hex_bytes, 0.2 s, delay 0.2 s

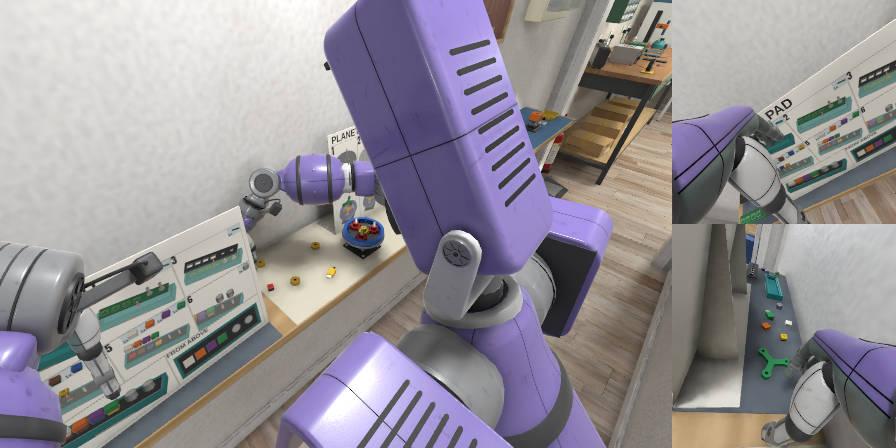R -221 592 588, 9 97 -22, -92 0 -39, 41, tips 15 8 124, 15 85 125, 6 43 74, -10 40 66. L -276 370 227, 0 100 0, 76 0 -65, 96, tips 15 12 123, 21 -106 124, 4 -106 125, -13 -107 122. Base. Camera 1544, 2 61 80, 100 -3 0

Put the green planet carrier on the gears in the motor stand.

863920853800800800947800800800800800800800800800800800800800800800800800800000800800800800800800800800800800800800800800800
